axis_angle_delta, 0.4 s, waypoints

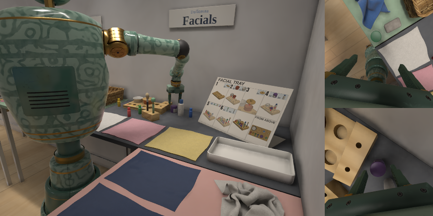R 357 -625 76, 13 -1 -99, 0 -100 1, 61. L 344 59 228, 0 0 -100, 0 -100 0, 110. Base. Camera -855 -193 448, 91 -26 -31, -27 -96 1

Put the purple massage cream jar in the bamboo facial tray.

right position: 0.1 0.3 -4.5; rotation: -0.62 -0.42 -0.67 0.1
left position: 0.0 0.0 0.0
base: 0.0 0.0 0.0
